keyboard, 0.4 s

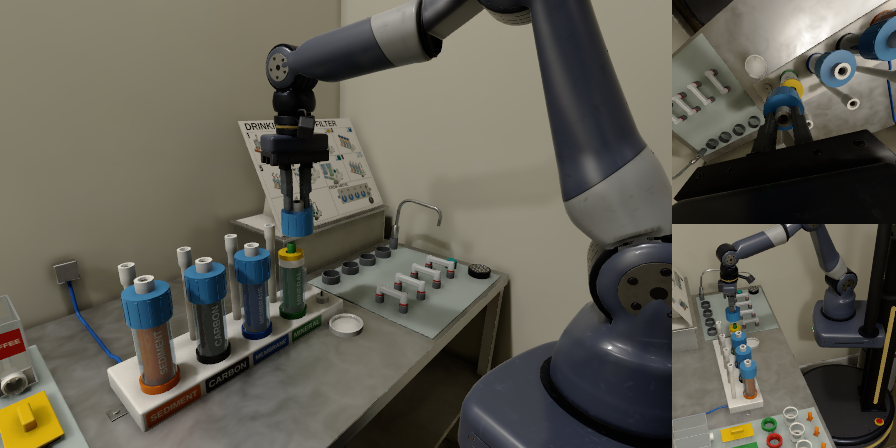R -70 167 645, 0 100 1, -82 1 -57, 23. Base. Camera 418, 0 31 95, 100 -1 0

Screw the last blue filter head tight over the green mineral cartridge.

> a10 f8 s11 q5 x22
